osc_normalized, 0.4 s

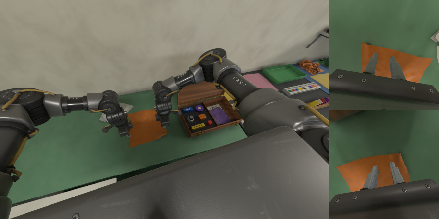R 435 -110 63, 1 0 -100, -100 7 -1, 32. L 439 116 62, 1 0 -100, 100 -5 1, 32. Base. Camera 118 -21 708, 54 -17 -83, -29 -96 0

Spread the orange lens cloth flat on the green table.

[-0.247, 0.008, -0.083, -0.004, 0.006, -0.005, 0.42, -0.247, 0.010, -0.079, 0.002, 0.004, -0.015, 0.42, 0.000, 0.000, 0.000]
